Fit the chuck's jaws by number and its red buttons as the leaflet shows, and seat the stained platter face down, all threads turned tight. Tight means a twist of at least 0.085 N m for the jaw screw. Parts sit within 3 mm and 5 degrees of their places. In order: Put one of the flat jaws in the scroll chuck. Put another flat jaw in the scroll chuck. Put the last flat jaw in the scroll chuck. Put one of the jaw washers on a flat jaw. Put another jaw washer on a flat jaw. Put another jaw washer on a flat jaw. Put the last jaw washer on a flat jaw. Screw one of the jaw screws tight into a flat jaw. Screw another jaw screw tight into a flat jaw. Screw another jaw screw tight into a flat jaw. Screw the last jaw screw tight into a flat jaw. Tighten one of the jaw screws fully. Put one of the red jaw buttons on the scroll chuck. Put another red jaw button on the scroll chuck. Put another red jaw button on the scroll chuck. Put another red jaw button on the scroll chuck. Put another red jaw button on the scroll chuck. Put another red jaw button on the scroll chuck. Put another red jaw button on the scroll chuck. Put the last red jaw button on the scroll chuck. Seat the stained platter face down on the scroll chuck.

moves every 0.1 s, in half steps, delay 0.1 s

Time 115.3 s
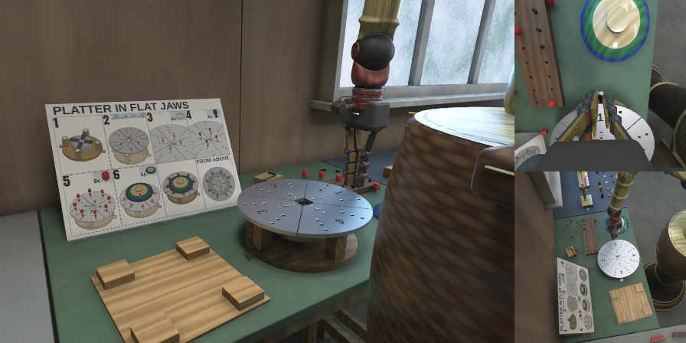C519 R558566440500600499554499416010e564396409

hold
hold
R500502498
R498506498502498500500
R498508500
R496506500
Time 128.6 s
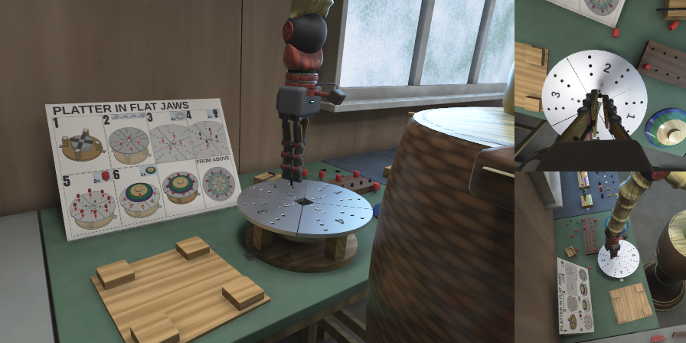C519 R521558427500600500560500580009e538390395

R500508498
R500518496
R500520496
R502516498
R504512498
R504510496
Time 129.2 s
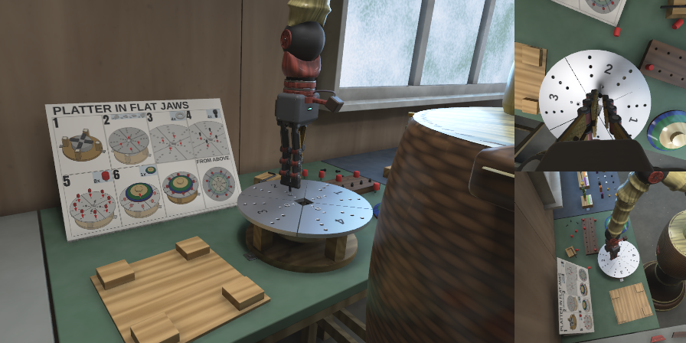C519 R520562427500600500560500580009e536394397

R504504498500500500500
hold
hold
hold
R504504500
R504510500500500500504
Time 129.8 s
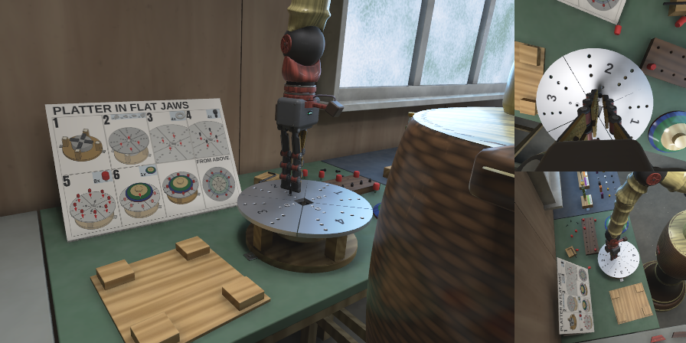C519 R520564427500600500560500580009e536395398

R504508498
hold
R502498500
hold
hold
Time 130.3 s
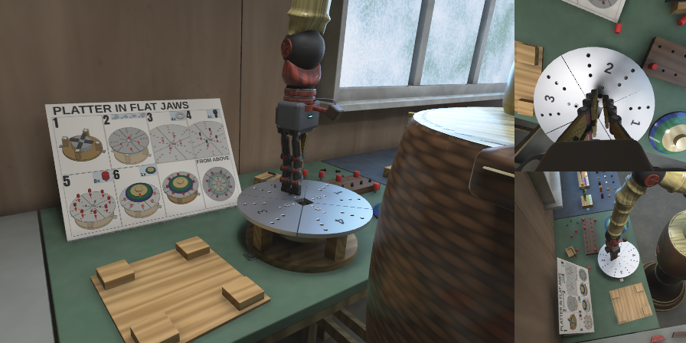C519 R520566427500600500560500580011e536396399

hold
R510500500
R514504502
R506504508
R494504514
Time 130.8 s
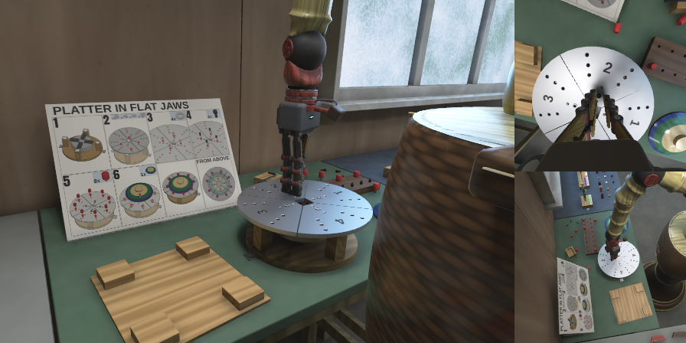C519 R521566427500600500560500580014e536397400

R484504520
R478504522
R480504508
R482504498
R498504486
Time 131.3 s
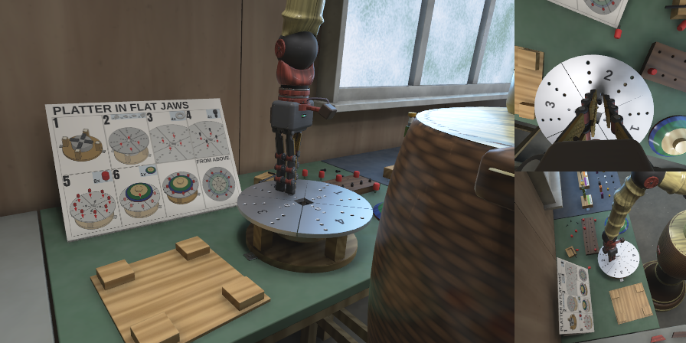C519 R517566430500600499560501580013e534398400

R516498478
R526494476
R530496474
R526496488
R518496504
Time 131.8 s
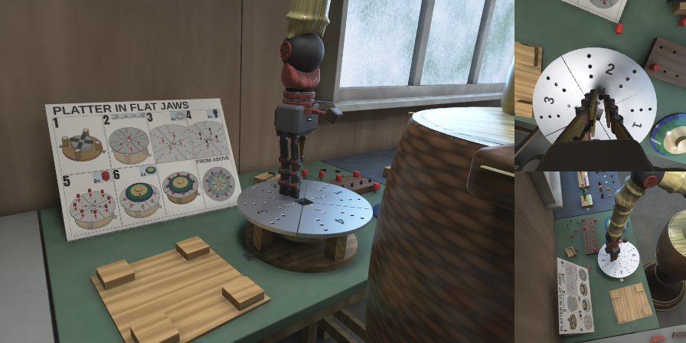C519 R521567426500600501560500580013e535397399

R502496516
R488498520
R480498524
R478496522
R482496508
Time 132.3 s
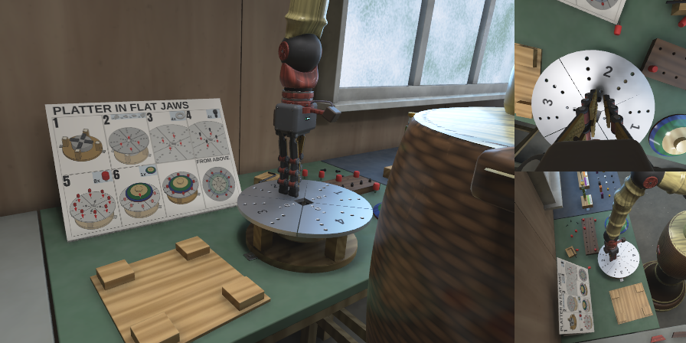C519 R519567429500600499560501580014e535398401

R486494498
R500496484
R514496478
R524496476
R530496476
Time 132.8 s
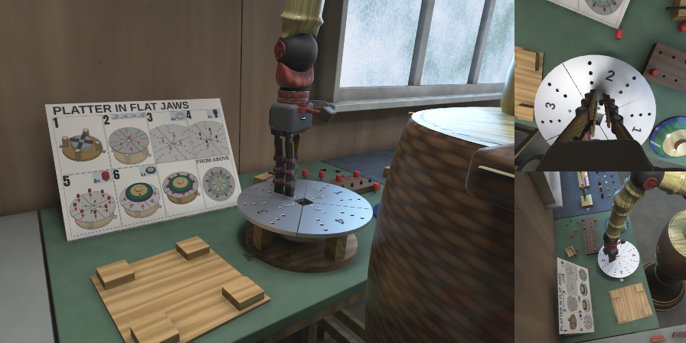C519 R518567428500600501560500580014e534398399

R524496488
R518498502
R504500516
R490500520
R482498524
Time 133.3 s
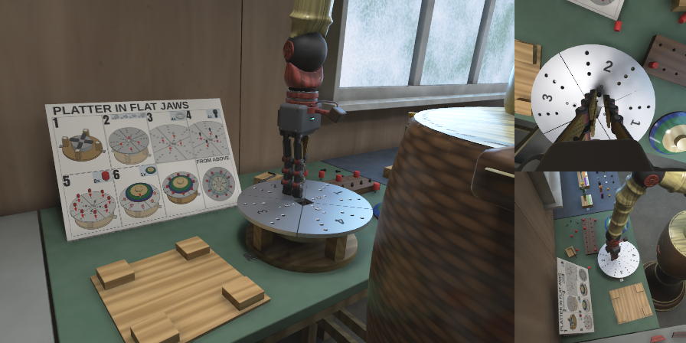C519 R521567427500600500560500580014e536397400

R478496522
R482496508
R484496498
R500496484
R514496478
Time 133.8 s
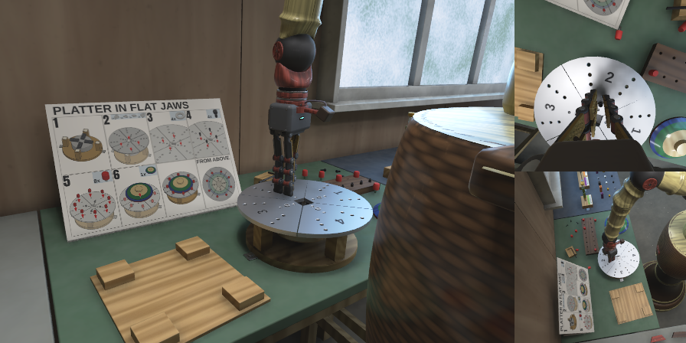C519 R517567429500600500560500580013e534399400

R526496476
R530496474
R524496488
R518498502
R504498516
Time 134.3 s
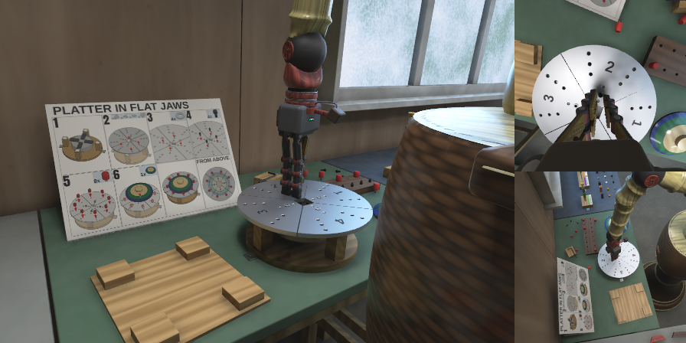C519 R521567426500600501560500580013e535397399

R490498520
R482498524
R480496522
R482496506
R484496498
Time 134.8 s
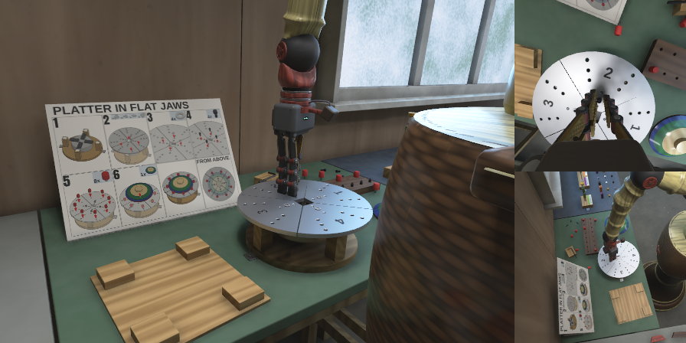C519 R518567429500600499560501580014e535399401

R500496486
R514496478
R524496476
R528496476
R526498488
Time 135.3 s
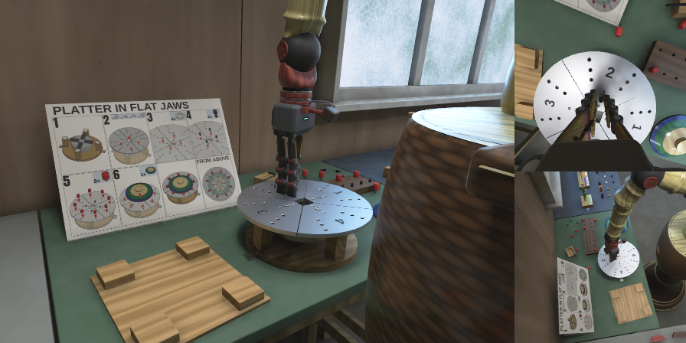C519 R519567427500600501560500580013e534397399

R520498502
R504498516
R490498520
R480498524
R478500522
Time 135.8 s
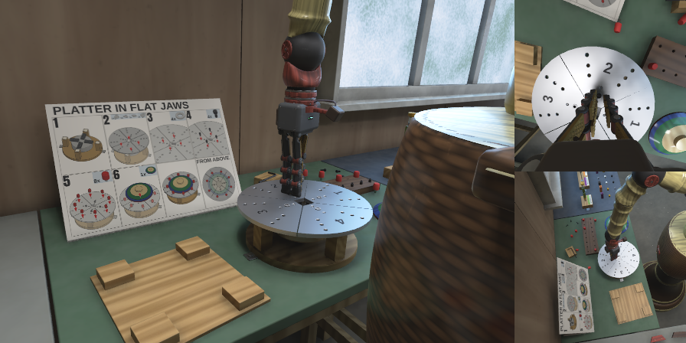C519 R520566428500600499560500580014e536397400

R480500508
R482500498
R500500484
R516496476
R526494476
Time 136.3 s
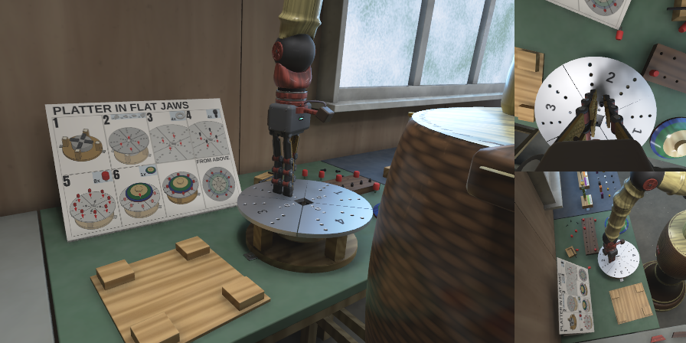C519 R517567429500600500560500580014e533398399

R530496474
R526496488
R520496502
R504496516
R490498520
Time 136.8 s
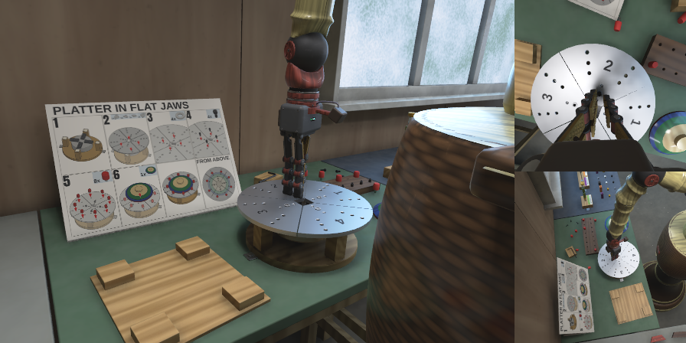C519 R522567427500600500560500580014e536397399

R480498524
R478498522
R482498506
R482498500
R492498492
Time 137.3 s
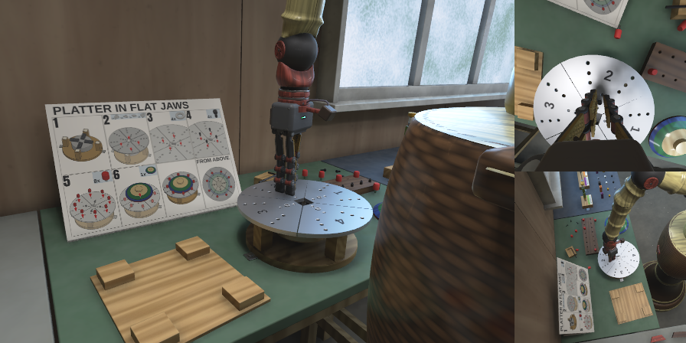C519 R517567430500600500560500580013e534398400

R500498492
hold
R504496496
hold
R506498492
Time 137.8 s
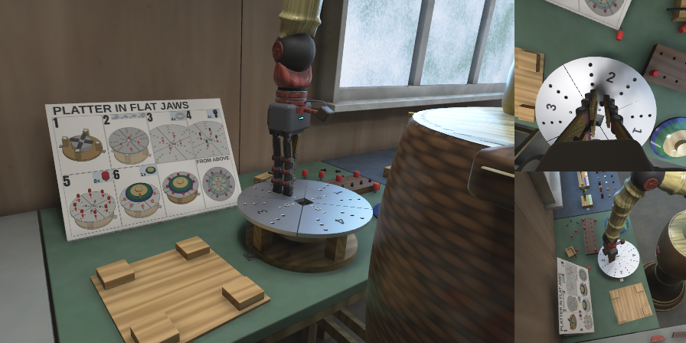C519 R516567429500600500560500580013e533398399

R514498486
R522498480
R530498474
R528498480
R522498496
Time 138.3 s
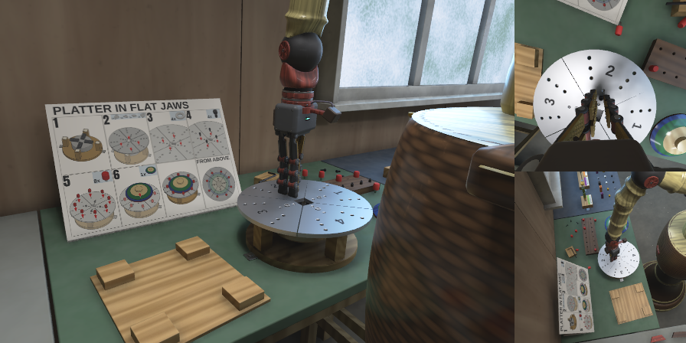C519 R520567427500600501560500580014e535397399

R510498510
R496498520
R484498522
R478498524
R480498516
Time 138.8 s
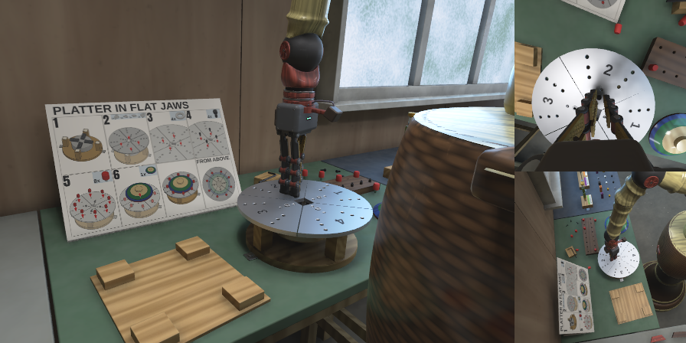C519 R520567429500600499560500580013e536398400

R482498502
R492498492
R508498480
R520494478
R526496474
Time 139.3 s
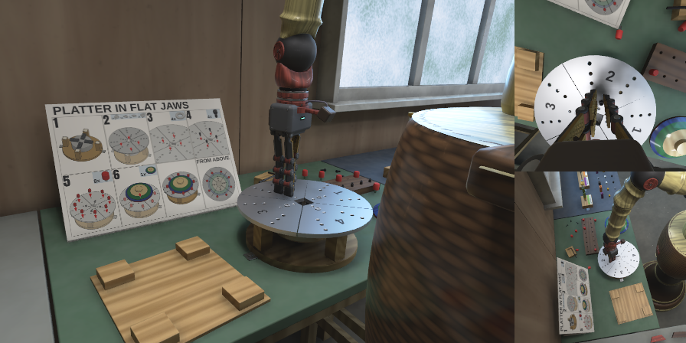C519 R517567429500600500560500580014e534398399

R526498482
R522498496
R512498510
R496498520
R488498516
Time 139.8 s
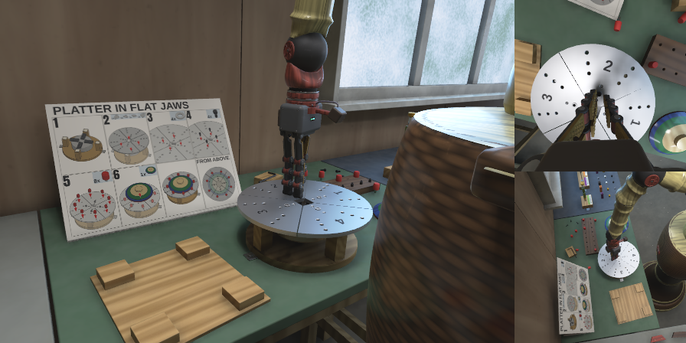C519 R522567427500600500560500580014e536397400

R486498510
R490498504502500500487
hold
hold
R504496496
